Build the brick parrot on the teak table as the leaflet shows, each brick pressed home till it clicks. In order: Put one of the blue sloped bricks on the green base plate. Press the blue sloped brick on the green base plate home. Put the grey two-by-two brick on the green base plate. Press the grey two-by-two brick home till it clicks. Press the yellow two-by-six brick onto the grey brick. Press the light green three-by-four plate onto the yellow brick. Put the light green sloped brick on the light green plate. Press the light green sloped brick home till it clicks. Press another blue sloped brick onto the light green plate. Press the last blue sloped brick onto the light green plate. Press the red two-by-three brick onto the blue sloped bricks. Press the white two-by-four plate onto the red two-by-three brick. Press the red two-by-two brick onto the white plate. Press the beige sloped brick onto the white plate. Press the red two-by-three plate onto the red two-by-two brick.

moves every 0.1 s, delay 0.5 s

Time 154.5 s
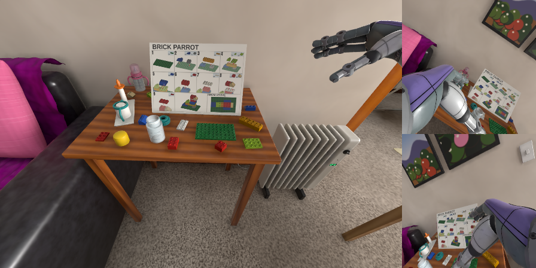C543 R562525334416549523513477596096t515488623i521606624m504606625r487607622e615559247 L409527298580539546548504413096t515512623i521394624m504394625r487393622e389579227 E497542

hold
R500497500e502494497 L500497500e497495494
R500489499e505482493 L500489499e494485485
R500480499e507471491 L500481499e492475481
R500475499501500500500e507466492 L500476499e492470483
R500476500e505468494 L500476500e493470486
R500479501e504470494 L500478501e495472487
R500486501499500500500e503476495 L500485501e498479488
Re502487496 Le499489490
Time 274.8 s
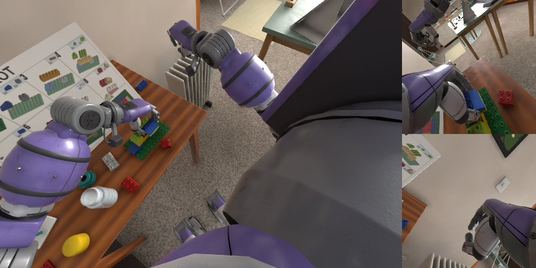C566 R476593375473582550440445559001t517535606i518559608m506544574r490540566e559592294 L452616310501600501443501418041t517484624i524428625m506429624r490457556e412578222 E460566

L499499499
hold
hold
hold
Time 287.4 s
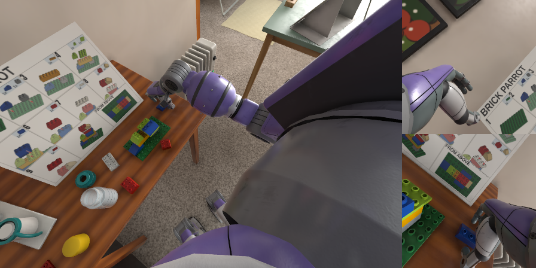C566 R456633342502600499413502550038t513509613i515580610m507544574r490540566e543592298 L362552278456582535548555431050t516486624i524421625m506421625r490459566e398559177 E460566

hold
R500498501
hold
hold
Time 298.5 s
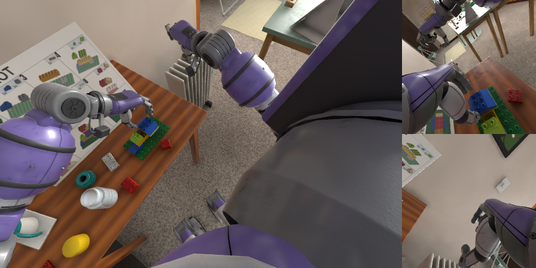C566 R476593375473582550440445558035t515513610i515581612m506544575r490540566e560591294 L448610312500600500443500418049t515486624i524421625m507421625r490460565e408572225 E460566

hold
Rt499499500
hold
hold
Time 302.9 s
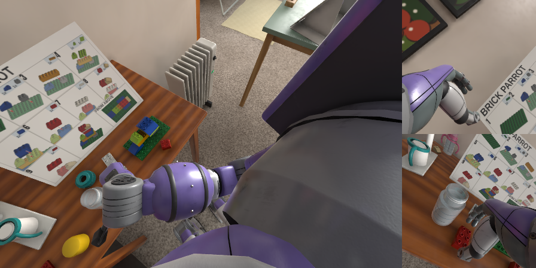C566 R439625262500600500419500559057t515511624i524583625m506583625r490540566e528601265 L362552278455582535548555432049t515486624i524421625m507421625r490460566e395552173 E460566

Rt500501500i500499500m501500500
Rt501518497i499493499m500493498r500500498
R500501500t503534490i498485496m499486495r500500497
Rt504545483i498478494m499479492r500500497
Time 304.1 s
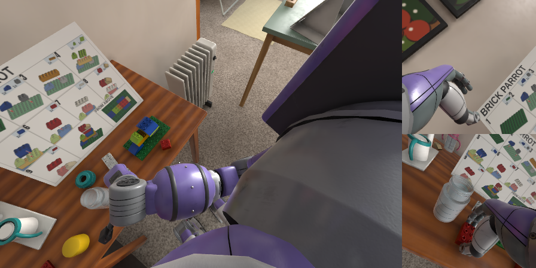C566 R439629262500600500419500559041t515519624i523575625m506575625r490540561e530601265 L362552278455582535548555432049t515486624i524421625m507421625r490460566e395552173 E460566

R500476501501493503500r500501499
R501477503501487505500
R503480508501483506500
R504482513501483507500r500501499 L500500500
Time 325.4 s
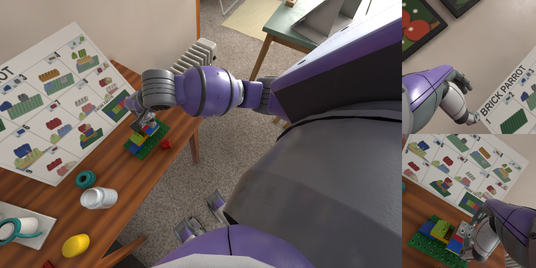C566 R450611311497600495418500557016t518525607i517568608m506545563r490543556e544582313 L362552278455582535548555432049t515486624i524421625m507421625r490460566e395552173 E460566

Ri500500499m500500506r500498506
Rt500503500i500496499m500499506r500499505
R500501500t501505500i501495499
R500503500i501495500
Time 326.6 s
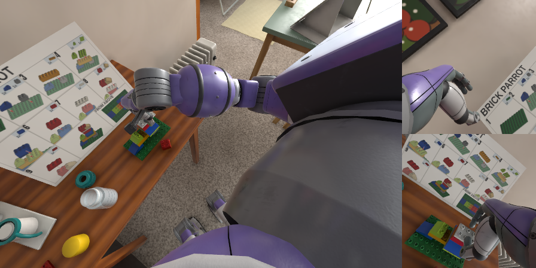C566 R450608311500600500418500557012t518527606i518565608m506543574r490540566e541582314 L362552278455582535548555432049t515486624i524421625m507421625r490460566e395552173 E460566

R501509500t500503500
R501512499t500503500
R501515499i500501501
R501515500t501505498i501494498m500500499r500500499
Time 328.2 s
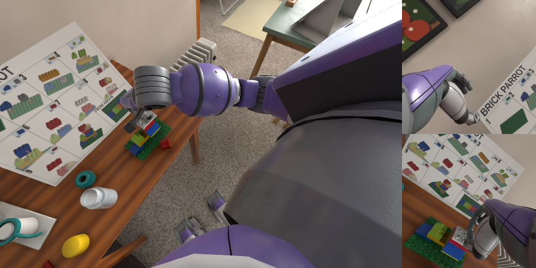C566 R451606311500600500418500557000t518541604i521551605m506543569r490540562e541581314 L362552278455582535548555432049t515486624i524421625m507421625r490460566e395552173 E460566

R501480502501500501500 L519511503495514499500
R505475509504501506500 L528515505494516499500
R510476520507503511500 L534518506494517500500
R516485532510504514500 L537519507494517500500
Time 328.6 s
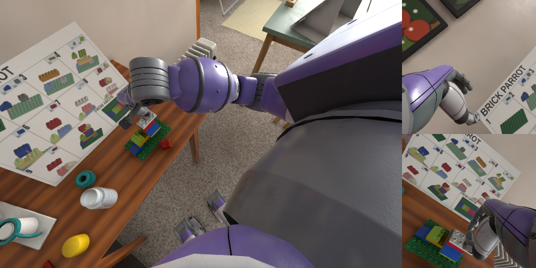C566 R450602311500600500418500557000t518538606i519556608m506543574r490540566e539581315 L362552278455582535548555432049t515486624i524421625m507421625r490460566e395552173 E460566

R520494540511504515500 L537519507495517500500
R522499545513504514500 L538519507495517500500
R521501545514504513500 L538519507494517500500
R520502544515504511500e542485492 L537518507494517499500
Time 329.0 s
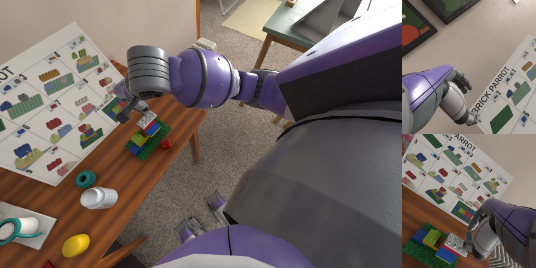C566 R451595313496600503418495558000t518538606i519556608m506543574r490540566e540579317 L369556279461585537536550422053t515487624i524419625m507419625r490460566e396549170 E460566

R520503544515504509500e533487492 L537518507494517499500
R519503545512505505500e523489495 L537518507494517500500
R519504545509505501500e515490499 L538518508494518500500
R517503543506505500500e509490502 L538517508494517500500
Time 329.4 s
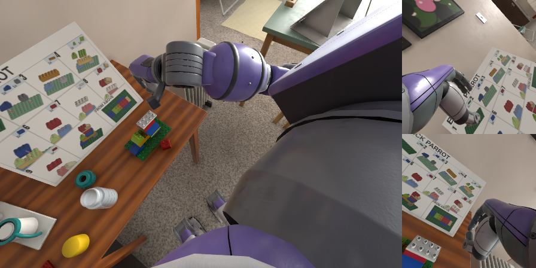C566 R458591329476595519426469559000t518538606i519556608m506543574r490540566e559575317 L386564282470587538515544411053t515487624i524419625m507419625r490460566e396549169 E460566

R516503541504505499500 L537518507494517500500
R515502537503505499500 L539517508494518500500
R512502530502504499500 L538517508493518500500
R509502523501504500500 L538517508493517500500
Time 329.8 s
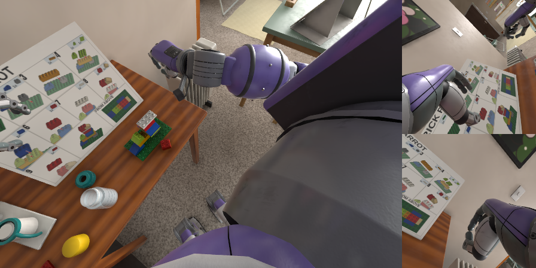C566 R466592349467586540434449555000t518538606i519556608m506543574r490540566e574569314 L402572285480591536492536407053t515487624i524419625m507419625r490460566e396552174 E460566

R507501518501504500500 L539517508493517501500
R504501509 L539517508493517501500
L538517508493517501500
R500500500 L538518507493518501500
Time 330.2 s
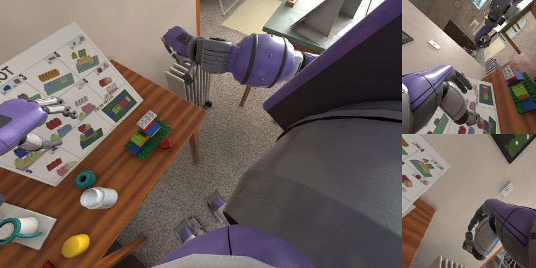C566 R474593369471583548438446556000t518538606i519556608m506543574r490540566e577565315 L421581289489594532464526410053t515487624i524419625m507419625r490460566e395559185 E460566

L538519508493518501500
L536520508493517500500
L535522507493517500500
L532527507493518501500
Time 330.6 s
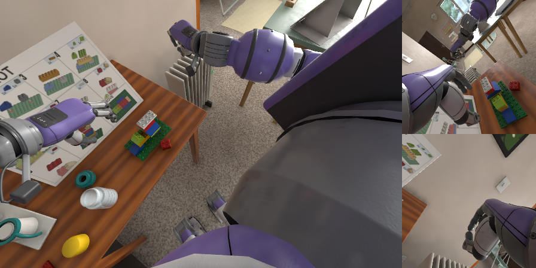C566 R476593375473582550440445558000t518538606i519556608m506543574r490540566e577565316 L436587292494597524445517419053t515487624i524419625m507419625r490460566e396563195 E460566

L528531506494518501500
L520533504493518500500
L511532503494516500500
L504527502496512500500
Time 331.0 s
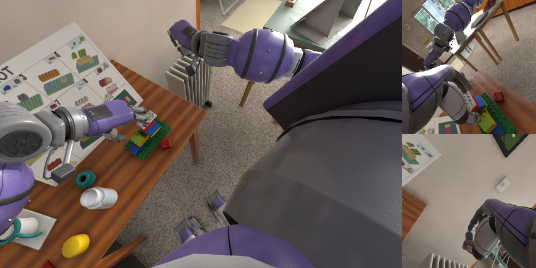C566 R476593375473582550440445558000t518538606i519556608m506543574r490540566e577565316 L452596295498599515425509434053t515487624i524419625m507419625r490460566e400568210 E460566

L501520501497507500500
L500511500
L500504500500501500500
hold
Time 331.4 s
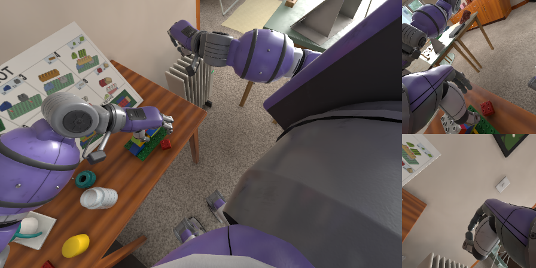C566 R476593375473582550440445558000t518538606i519556608m506543574r490540566e576565316 L464609297500600505410502457053t515487624i524419625m507419625r490460566e406572223 E460566

hold
L499509499t500497500i500503500m500503500
L498519498t500495500i500505500m500505500
L499522498t500495500i500505500
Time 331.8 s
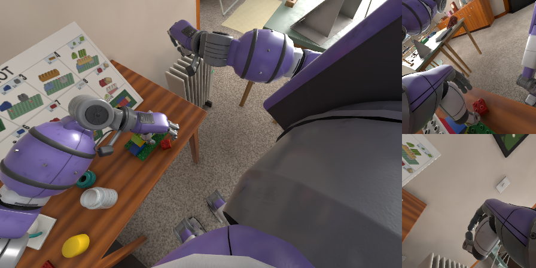C566 R476593375473582550440445558000t518538606i519556608m506543574r490540566e577565316 L465618297500600500405500468053t515487624i524419625m507419625r490460566e410574227 E460566

L499520499t500495500i500505500m500505500
L500515500t500496500i500505500m500505500
L500510500t500496500i500504500m500505500
L500505500t500496500i500504500m500505500
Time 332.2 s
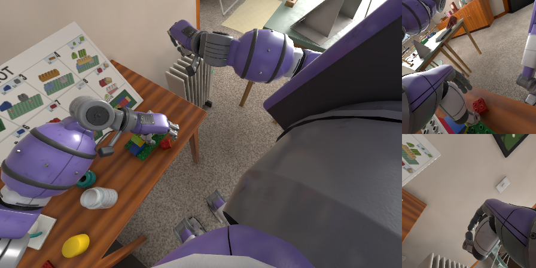C566 R476593375473582550440445558000t518538606i519556608m506543574r490540566e577565316 L465619297500600500405500468052t515487624i524420625m507420625r490460566e410574226 E460566

Lt500496500i500504500m500505500
Lt500496500i500504500m500505500
Lt500495500i500504500m500505500
Lt499500500i500504500m499500500
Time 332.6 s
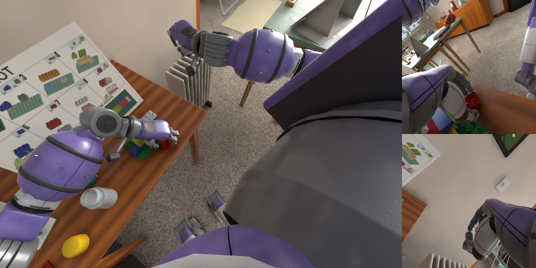C566 R476593375473582550440445558000t518538606i519556608m506543574r490540566e577565316 L465628297500600500405500468040t515481624i524426625m507426625r490460566e412577225 E460566

Lt500492499m500503499
L500501500t502475492i499510497m499511495r500500498
Lt505460484i498517494m499519492r500500497
Lt506457480i497521492m499521490
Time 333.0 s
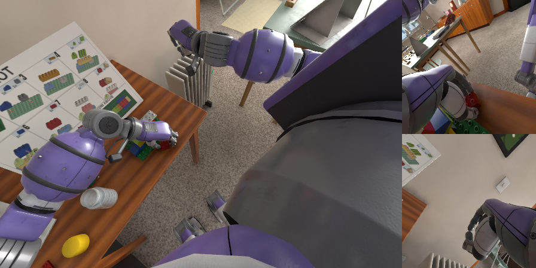C566 R476593375473582550440445558000t518538606i519556608m506543574r490540566e577565316 L465629297500600500405500468030t515477625i524431625m507432625r490460566e412577225 E460566

Li497522492m499522490r500500497
Lt505458480r500500497
hold
L500499500m500522490r500499497
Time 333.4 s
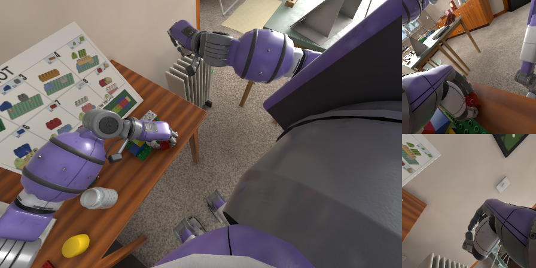C566 R476593375473582550440445558000t518538606i519556608m506543574r490540566e577565316 L465629297500600500405500468027t515475625i524433626m506433625r490460566e412577224 E460566

L500492500
L499484500500499500500
L499482500501494500500i497522492r500499497
L500484499502489500500e492496491
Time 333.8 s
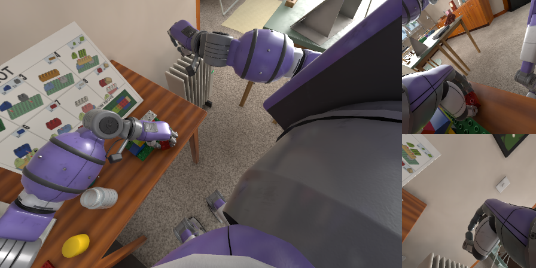C566 R476593375473582550440445558000t518538606i519556608m506543574r490540566e577565316 L465629297500600500405500468025t515473624i524433625m505434625r490460562e412577224 E460566

L501486498503485500500
L501487498504483499500
L503488496504482498500
L503489495504482499500
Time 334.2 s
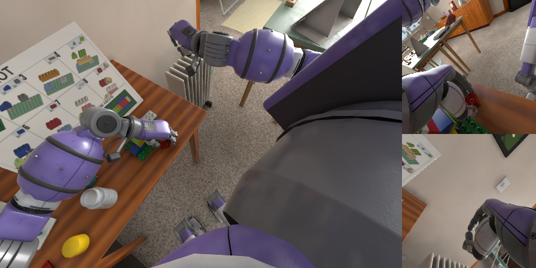C566 R476593375473582550440445558000t518538606i519556608m506543574r490540566e577565315 L465626297500600500405500468025t515473624i524433625m508433625r490459559e411576225 E460566

L503489495505481499500
L503489495505481498500
L502488494504482497500
L501488495504482497500t507458480r500499499
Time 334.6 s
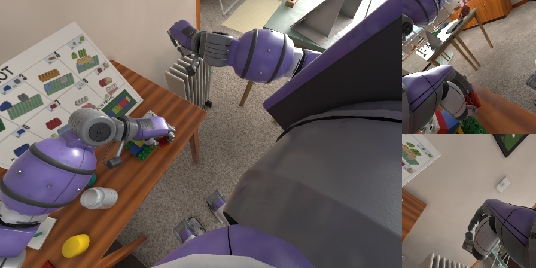C566 R476593375473582550440445558000t518538606i519556608m506543574r490540566e577565316 L465619296500600505414502449025t515473624i525434625m508433625r490458556e409576219 E460566

L500488497504481498500
L498488498504481498500
L497489500504482497500
L495490502504482496500
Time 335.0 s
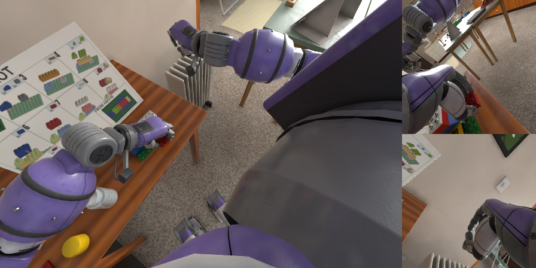C566 R476593375473582550440445558000t518538606i519556608m506543574r490540566e577565316 L466614294500599511431508428025t515473624i525434625m508433625r490458556e410579211 E460566

L494490504504482496500
L494490505504482496500
L493492506501482497500
L493493507498482497500
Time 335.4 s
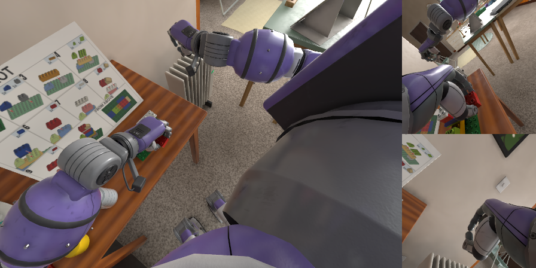C566 R476593375473582550440445558000t518538606i519556608m506543574r490540566e577565316 L466609293500599517454515413025t516474624i525434625m508434625r490457555e414584204 E460566

L493493508497482497500
L493493508496482498500
L492494509496482498500
L492494509496482497500
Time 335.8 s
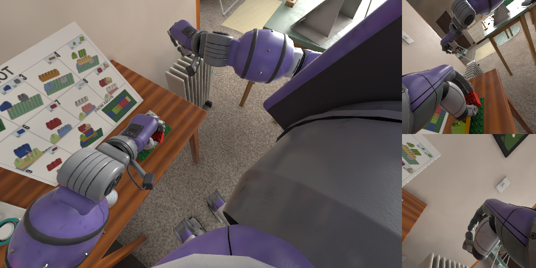C566 R476593375473582550440445558000t518538606i519556608m506543574r490540566e577565316 L463605295501597523480523405025t516474624i525434625m508434625r490457555e420589201 E460566

L492495509496482497500
L492495509496482498500
L492495509496482499500
L492495509495481499500
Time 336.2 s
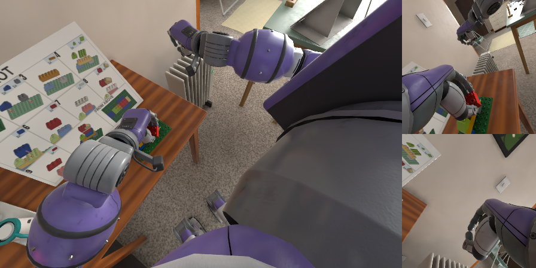C566 R476593375473582550440445558000t518538606i519556608m506543574r490540566e577565316 L460602298500598519508519402025t516474624i525434625m508434625r490457555e428593206 E460566

L492496510495481498500
L492497510496482499500e511495524
L491497510496482499500e509494523
L491498510496481499500
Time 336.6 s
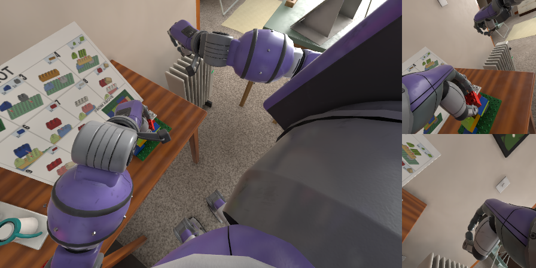C566 R476593375473582550440445558000t518538606i519556608m506543574r490540566e577565316 L457599301500599513535513407025t516474624i525434625m508434625r490457555e436595215 E460566

L493502508496481500500
L496506506496483500500e505494515
L498511504498490500500e495495507
L498513501e493499498
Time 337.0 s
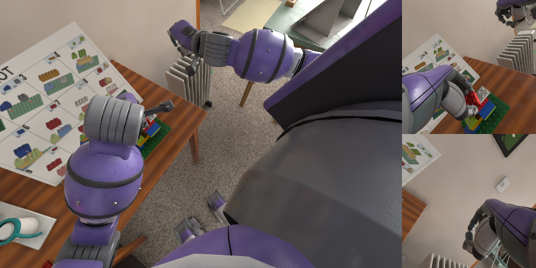C566 R476593375473582550440445558000t518538606i519556608m506543574r490540566e576565316 L453598305500600507559506419025t516474624i525434625m508434625r490457555e442594226 E460566

L499510499
hold
hold
hold
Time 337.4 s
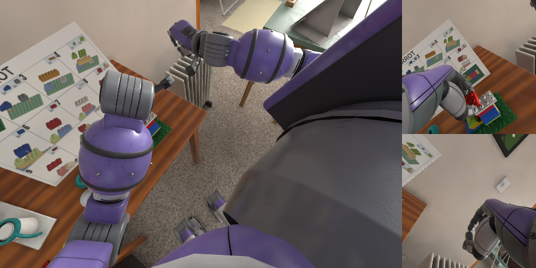C566 R476593375473582550440445558000t518538606i519556608m506543574r490540566e576565316 L450599308500600501579500438025t516474624i525434625m508434625r490457555e446592234 E460566

L500502500
L500505500500499500500
L500506500
L500506500t506458480i496523492
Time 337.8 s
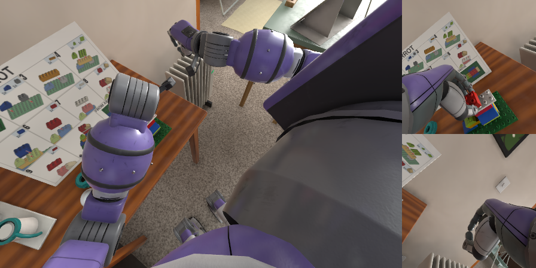C566 R476593375473582550440445558000t518538606i519556608m506543574r490540566e577565316 L450602309500600500580500441025t516474624i525434625m508434625r490457555e444592233 E460566

L500507500
L500511499
L500514499
L500517499t504457479i496521492
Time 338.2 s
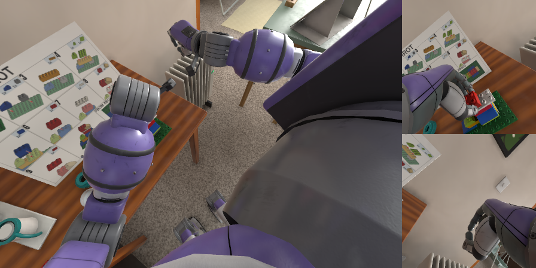C566 R476593375473582550440445558000t518538606i519556608m506543574r490540566e577565316 L450604309500600500581500441025t516474624i525434625m508434625r490457555e444592233 E460566

L500517499
hold
hold
hold
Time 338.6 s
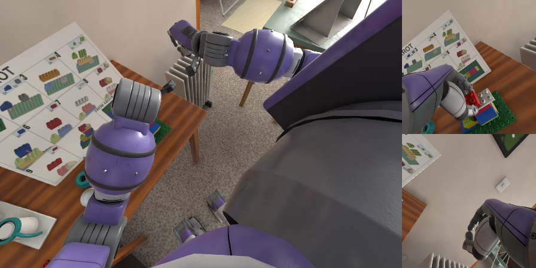C566 R476593375473582550440445558000t518538606i519556608m506543574r490540566e576565316 L450605309500600502581501441025t516474624i525434625m508434625r490457555e444592232 E460566

L500509498
L500504499
L500503499
R500499500
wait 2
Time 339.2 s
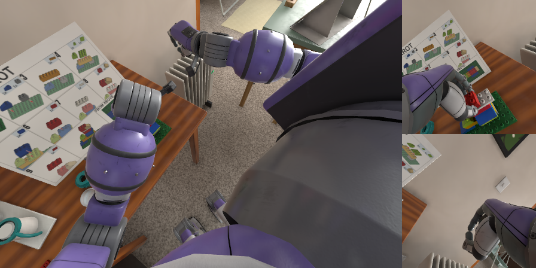C566 R476593375473582550440445558000t518538606i519556608m506543574r490540566e576565316 L450605309500600502581502441025t515474624i524435625m508435624r490457555e444593232 E460566

L500500499
L500497499
L500495500
L500496500
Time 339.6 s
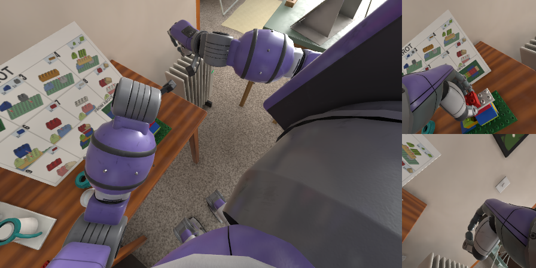C566 R476593375473582550440445558000t518538606i519556608m506543574r490540566e577565316 L450604309500600501581501441025t515474624i524434625m508435624r490457555e445592232 E460566

hold
hold
L500500500
hold
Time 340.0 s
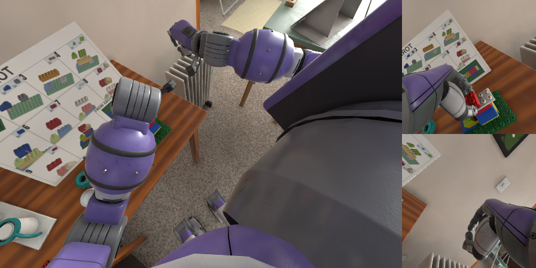C566 R476593375473582550440445558000t518538606i519556608m506543574r490540566e577565315 L450604308500600500581500441025t515474624i524434625m508434625r490457555e445592232 E460566

hold
L500502500500499500500
L500504499
L501505500
L501504501
L500503501
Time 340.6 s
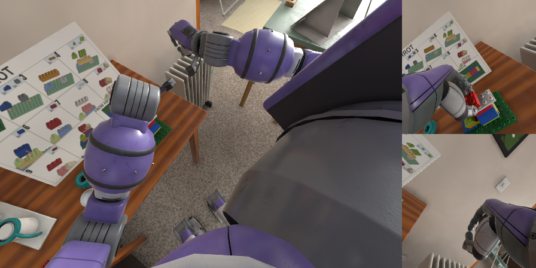C566 R476593375473582550440445558000t518538606i519556608m506543574r490540566e577565316 L450603308500600500581500441025t515474624i524434625m508434625r490457555e445592233 E460566

L499502500
L498502499
hold
L499502498
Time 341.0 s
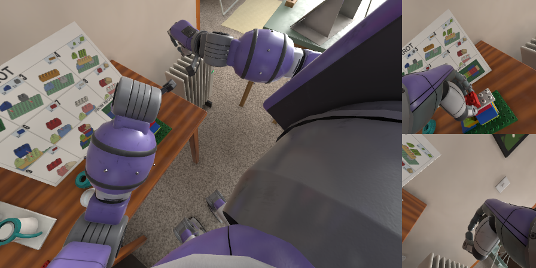C566 R476593375473582550440445558000t518538606i519556608m506543574r490540566e577565316 L450604309500600500581500442025t515474624i524434625m508434625r490457555e445592232 E460566

L500502498
L501502499
L502502500
L501503501t507457479
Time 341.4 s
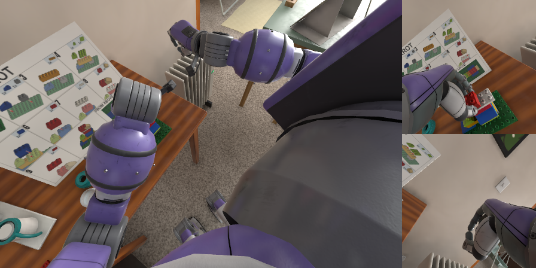C566 R476593375473582550440445558000t518538606i519556608m506543574r490540566e577565316 L450605309500600501581500442025t515474624i524434625m508434625r490457555e445592232 E460566

hold
L500505501
L500509500
L500513499
L500515499
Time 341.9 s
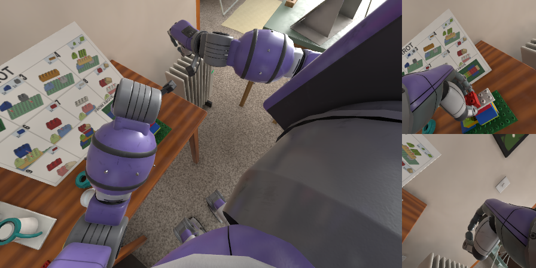C566 R476593375473582550440445558000t518538606i519556608m506543574r490540566e577565316 L450605308500600501581501442025t515474624i524434625m508434625r490457555e445593232 E460566

L500515500t505457479
hold
hold
L500513499
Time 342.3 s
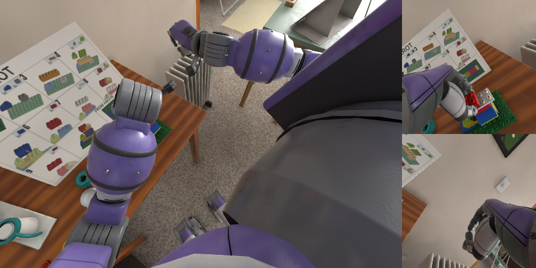C566 R476593375473582550440445558000t518538606i519556608m506543574r490540566e577565316 L450605309500600501581501442025t515474624i524434625m508434624r490457555e445593232 E460566

L500507499e497500500
L500501499
L500501500
L500501500499500500500
hold
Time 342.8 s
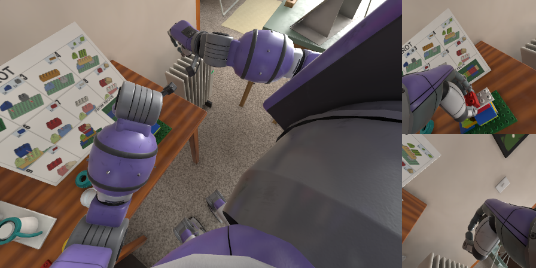C566 R476593375473582550440445558000t518538606i519556608m506543574r490540566e576565316 L450606309500600502581501442025t514475624i524435624m507435624r490457555e445593231 E460566

hold
L500500500t504466488i498515495m498516494
Lt501488497i499505498m499506498
L500499500t500501500i500499500m500499500
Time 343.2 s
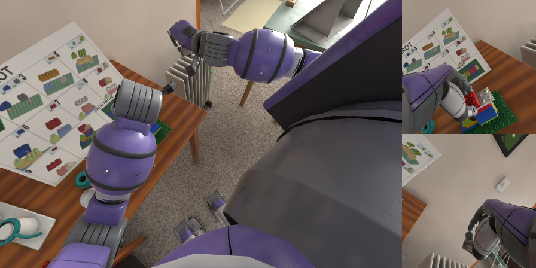C566 R476593375473582550440445558000t518538606i519556608m506543574r490540566e577564315 L450605308500600501582501442025t514475624i524435625m508435624r490457555e445592232 E460566

Lt500501500
Lt500501500i500498500m501498500
L500498500t500501499i500498500m500498500
L500493500t500505499i500494500m500494500r500501502
L500488500t501507500i500492501m499492501r500501505
L500486500t501504501i500494501m499494501r500502507e506498506
